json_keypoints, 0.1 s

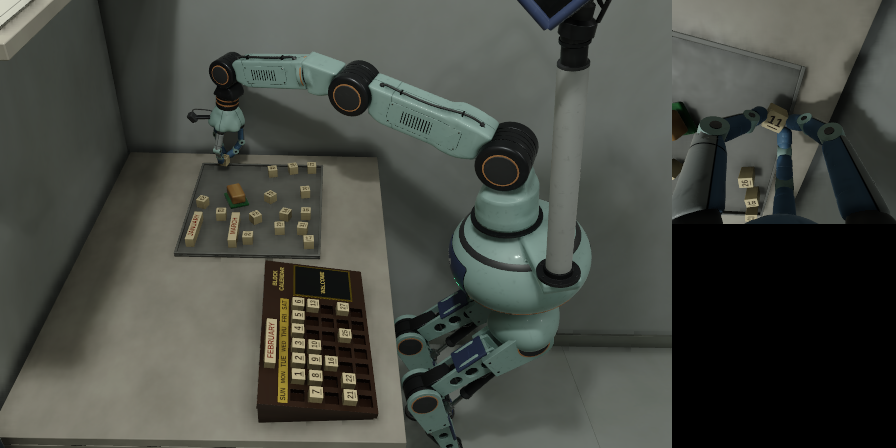R 618 -352 54, 11 -6 -99, -34 -94 2, 18, tips 0 -30 148, 9 6 147, -9 6 147. Base. Camera 443 1186 960, -7 -80 -60, -100 7 2
{"arm": {"points": [604.8, -344.8, 173.2, 624.3, -334.0, 53.7, 611.2, -369.9, 54.4], "thumb": [0.0, -29.8, 147.7], "index": [9.0, 6.0, 147.2], "middle": [-8.8, 6.1, 147.0]}, "base": [0.0, 0.0, 0.000]}

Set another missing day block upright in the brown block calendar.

{"arm": {"points": [600.4, -331.6, 195.2, 617.2, -327.8, 75.8, 609.1, -349.7, 76.3], "thumb": [0.0, -22.0, 145.1], "index": [6.4, 1.2, 145.4], "middle": [-6.9, 1.3, 145.1]}, "base": [-0.1, 0.2, 0.000]}
